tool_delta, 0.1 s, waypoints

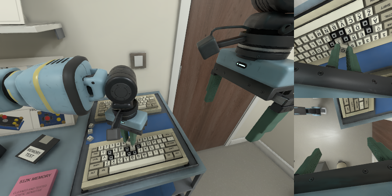R 175 170 189, 0 100 -1, -22 1 97, 110. L -58 335 242, 0 100 1, -93 0 37, 17. Camera 401, 0 57 82, 100 0 0

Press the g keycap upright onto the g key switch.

R501499500500500499500 L519492500500501453493
